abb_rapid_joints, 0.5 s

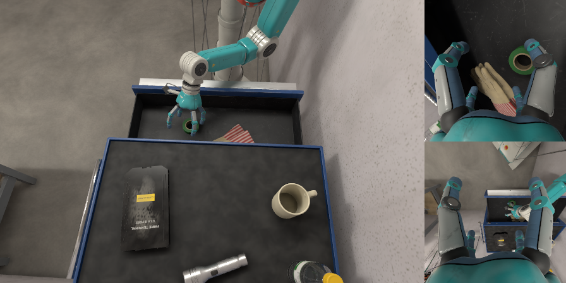R joints 96 20 -52 80 94 -112 -9, 418 6 460, 0 0 -100, 0 100 0, 126, tips 0 -73 123, 72 0 123, 0 72 123, -72 0 123. L joints 12 -3 -4 98 -20 -82 78, 494 277 82, 47 25 -84, -20 -90 -38, 114, tips 0 66 123, 61 0 123, 0 -61 123, -61 0 123. Torso joints 595. Camera 697 661 880, -26 -31 -92, -74 67 -2
T_ROB_R: MoveAbsJ [96.4,20.0,-51.6,80.3,93.6,-112.1,-8.6], vmax, fine, tool0;
T_ROB_R: g_MoveTo 126.1;
T_ROB_R: Set_thumb [0.0,-72.5,123.2];
T_ROB_R: Set_index [72.4,0.0,123.3];
T_ROB_R: Set_middle [0.0,72.4,123.3];
T_ROB_R: Set_ring [-72.4,0.0,123.3];
T_ROB_L: MoveAbsJ [11.9,-2.9,-4.1,98.0,-20.0,-82.4,78.1], vmax, fine, tool0;
T_ROB_L: g_MoveTo 114.1;
T_ROB_L: Set_thumb [0.0,66.4,123.4];
T_ROB_L: Set_index [61.2,0.0,123.2];
T_ROB_L: Set_middle [0.0,-61.1,123.3];
T_ROB_L: Set_ring [-61.2,0.0,123.4];
Set_torso [595.3];

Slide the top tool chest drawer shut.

T_ROB_L: MoveAbsJ [11.0,-7.3,-17.1,114.4,-38.9,-95.2,82.9], vmax, fine, tool0;
T_ROB_L: g_MoveTo 109.6;
T_ROB_L: Set_thumb [0.0,62.2,123.2];
T_ROB_L: Set_index [61.5,0.0,123.1];
T_ROB_L: Set_middle [0.0,-61.0,123.3];
T_ROB_L: Set_ring [-61.3,0.0,123.3];
